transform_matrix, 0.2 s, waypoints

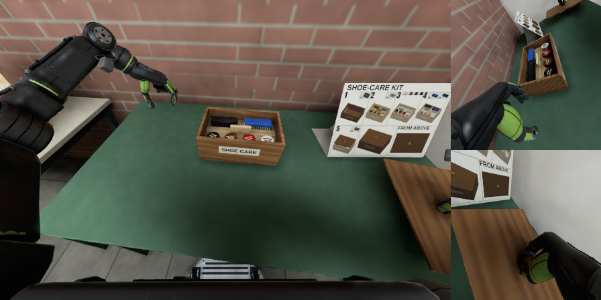R 259 -636 95, -1 -2 -100, 32 -95 1, 11, tips 15 34 124, 21 58 125, 4 63 125, -13 58 122, -28 59 109. L 603 231 222, 0 0 -100, -33 95 0, 60, tips 15 -9 124, 23 -84 125, 7 -84 125, -10 -40 66, -21 -39 60. Base. Head 0 49. Camera 100 -3 528, 66 0 -75, 0 -100 0
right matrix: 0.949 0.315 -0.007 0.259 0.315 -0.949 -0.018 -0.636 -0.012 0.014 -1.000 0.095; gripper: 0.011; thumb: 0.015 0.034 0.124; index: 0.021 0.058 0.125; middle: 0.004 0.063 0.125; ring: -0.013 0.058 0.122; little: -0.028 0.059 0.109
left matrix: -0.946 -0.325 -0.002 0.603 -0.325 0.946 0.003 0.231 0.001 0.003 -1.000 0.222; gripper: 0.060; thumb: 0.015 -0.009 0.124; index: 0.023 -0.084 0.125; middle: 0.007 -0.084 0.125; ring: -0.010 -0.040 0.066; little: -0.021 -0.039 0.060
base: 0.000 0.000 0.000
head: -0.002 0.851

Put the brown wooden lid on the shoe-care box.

right matrix: 0.947 0.321 -0.005 0.264 0.321 -0.947 -0.018 -0.623 -0.011 0.015 -1.000 0.106; gripper: 0.000; thumb: 0.014 0.035 0.124; index: 0.021 0.060 0.125; middle: 0.004 0.061 0.124; ring: -0.013 0.056 0.121
left matrix: -0.944 -0.331 -0.001 0.603 -0.331 0.944 -0.003 0.232 0.002 -0.002 -1.000 0.222; index: 0.023 -0.083 0.125
base: 0.000 0.000 0.001
head: -0.005 0.852
